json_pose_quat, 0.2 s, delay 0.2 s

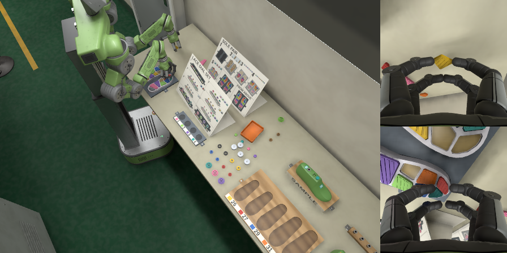R 340 -38 37, 14 -14 -98, 72 70 0, 23, tips 18 -21 131, 18 18 130, -18 10 131, -18 -11 131. L 454 163 67, 20 -1 -98, 7 100 0, 29, tips 18 22 131, 18 -24 131, -18 -6 130, -18 6 130. Base. Camera 205 -1303 1593, 8 47 -88, 95 -30 -8
{"right": {"position": [0.340, -0.038, 0.037], "rotation": [0.091, 0.388, 0.916, -0.039], "gripper": 0.023, "thumb": [0.018, -0.021, 0.131], "index": [0.018, 0.018, 0.130], "middle": [-0.018, 0.010, 0.131], "ring": [-0.018, -0.011, 0.131]}, "left": {"position": [0.454, 0.163, 0.067], "rotation": [0.099, 0.033, 0.995, -0.003], "gripper": 0.029, "thumb": [0.018, 0.022, 0.131], "index": [0.018, -0.024, 0.131], "middle": [-0.018, -0.006, 0.130], "ring": [-0.018, 0.006, 0.130]}, "base": [0.000, 0.000, 0.000]}

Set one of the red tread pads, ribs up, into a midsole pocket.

{"right": {"position": [0.340, -0.038, 0.039], "gripper": 0.025, "index": [0.018, 0.021, 0.130], "middle": [-0.018, 0.020, 0.131], "ring": [-0.018, -0.021, 0.131]}, "left": {"gripper": 0.014, "thumb": [0.018, 0.018, 0.129], "index": [0.018, -0.018, 0.129], "middle": [-0.018, -0.003, 0.129], "ring": [-0.018, 0.004, 0.128]}}
